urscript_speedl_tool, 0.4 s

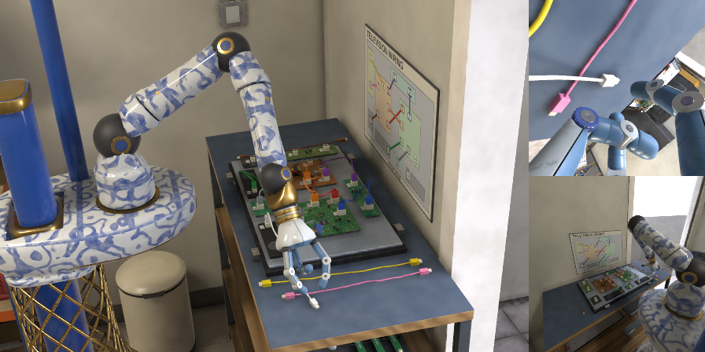R 35 1010 1299, 25 77 -58, 32 -63 -70, 36, tips 0 28 103, 22 12 147, -22 12 147. Base. Camera 1053, -3 49 87, 100 6 0

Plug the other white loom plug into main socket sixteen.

speedl(in_tool([0.000, -0.045, 0.057, 0.06, 0.02, 0.02]), a=5)
rq_move(191)
set_thumb([0.000, 0.000, 0.000])
set_index([0.000, 0.000, 0.000])
set_middle([0.000, 0.000, 0.000])
set_base([0.000, 0.000, 0.000])
